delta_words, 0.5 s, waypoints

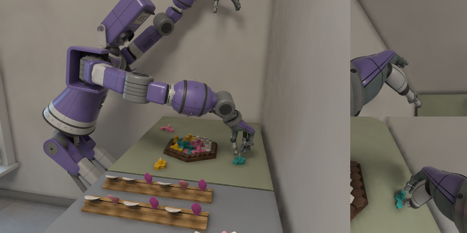R 248 398 947, 0 100 0, 87 0 50, 22, tips 15 28 125, 24 65 125, 6 65 125, -10 40 66. L 248 -149 1391, 20 95 -23, -97 17 -14, 96, tips 15 12 123, 21 -106 124, 4 -106 125, -13 -107 122. Base. Camera 1251, 0 27 96, 100 -1 0

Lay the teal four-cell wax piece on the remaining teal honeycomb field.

R down 19 away 1 tipaway 0 close 12t500507499i500494500m500493500r500500499 L right 0
